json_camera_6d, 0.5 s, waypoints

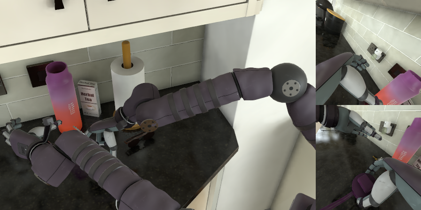R -179 165 1073, -20 94 30, -91 -29 31, 67, tips 15 0 140, 24 82 141, 6 82 140, -9 34 61, -22 33 55. L -343 51 1027, 2 -34 94, 100 1 -2, 102, tips 15 17 139, 21 -100 140, 4 -100 140, -12 -102 136, -28 -104 120. Camera 934, 0 -73 -68
{"right": {"position": [-0.179, 0.165, 1.073], "rotation": [-0.374, 0.207, -0.904, -0.907, -0.288, 0.309], "gripper": 0.067, "thumb": [0.015, 0.000, 0.140], "index": [0.024, 0.082, 0.141], "middle": [0.006, 0.082, 0.140], "ring": [-0.009, 0.034, 0.061], "little": [-0.022, 0.033, 0.055]}, "left": {"position": [-0.343, 0.051, 1.027], "rotation": [0.003, -0.942, -0.335, 1.000, 0.010, -0.020], "gripper": 0.102, "thumb": [0.015, 0.017, 0.139], "index": [0.021, -0.100, 0.140], "middle": [0.004, -0.100, 0.140], "ring": [-0.012, -0.102, 0.136], "little": [-0.028, -0.104, 0.120]}}

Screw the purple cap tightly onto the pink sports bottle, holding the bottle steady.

{"right": {"position": [-0.092, 0.093, 1.017], "rotation": [-0.383, 0.204, -0.901, -0.902, -0.294, 0.317], "gripper": 0.053, "thumb": [0.019, 0.045, 0.132], "index": [0.022, 0.057, 0.136], "middle": [0.006, 0.059, 0.134], "ring": [-0.009, 0.037, 0.058], "little": [-0.023, 0.035, 0.052]}, "left": {"position": [-0.331, 0.051, 1.071], "rotation": [0.003, -0.943, -0.334, 1.000, 0.010, -0.019], "gripper": 0.102, "thumb": [0.015, 0.017, 0.139], "index": [0.021, -0.100, 0.140], "middle": [0.004, -0.100, 0.140], "ring": [-0.012, -0.102, 0.136], "little": [-0.028, -0.104, 0.120]}}
